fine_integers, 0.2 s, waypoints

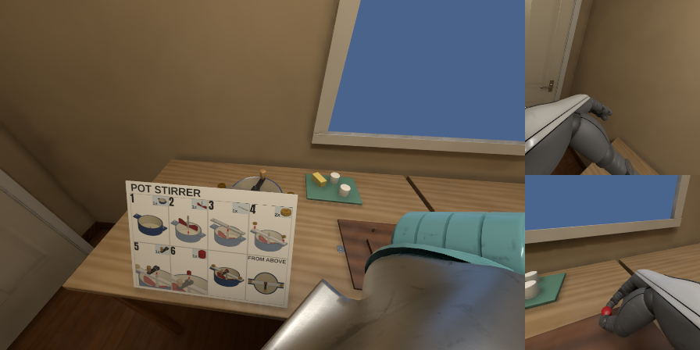R 51 -669 42, 70 7 -71, 11 -99 0, 6, tips 15 30 124, 16 59 125, 6 44 66. L 531 160 523, 18 -88 -45, -98 -18 -3, 96, tips 15 12 123, 21 -106 124, 4 -106 125. Base. Head -40 40. Camera 116 -55 553, 59 -49 -64, -64 -76 0
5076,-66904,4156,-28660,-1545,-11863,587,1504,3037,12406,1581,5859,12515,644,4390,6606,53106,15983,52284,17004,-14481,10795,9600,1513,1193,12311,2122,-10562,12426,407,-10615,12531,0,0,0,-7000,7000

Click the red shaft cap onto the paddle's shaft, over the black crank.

8661,-64266,5856,-27840,-3955,-11530,0,1604,3537,12306,1681,5359,12415,640,4484,6525,53113,15985,52282,17003,-14481,10794,9600,1511,1192,12312,2123,-10561,12426,407,-10614,12531,0,-1,0,-7000,7000
